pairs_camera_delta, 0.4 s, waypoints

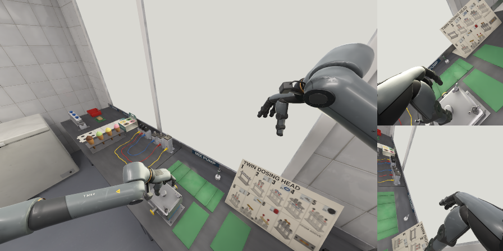R 292 -12 449, 0 84 55, 4 -55 84, 96, tips 17 -13 122, 29 106 123, 6 107 125, -18 107 121. L -114 307 620, -1 83 55, -73 37 -57, 42, tips 17 -6 123, 27 -86 125, 6 -44 75, -13 -40 67. Base. Camera 835, 0 -83 -55

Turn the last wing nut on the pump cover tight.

R: position x=+0 y=+0 z=-1 rotation rx=+0.1 ry=+0.0 rz=+0.0 | L: position x=-43 y=-9 z=-43 rotation rx=-0.4 ry=+0.1 rz=+0.1 grip=-1 thumb thumb_x=-1 thumb_y=+0 thumb_z=+1 index index_x=+0 index_y=-1 index_z=+0 middle middle_x=+0 middle_y=+0 middle_z=+0 ring ring_x=+0 ring_y=+0 ring_z=+0 | base forward=+0 left=+0 turn_left=+0.0
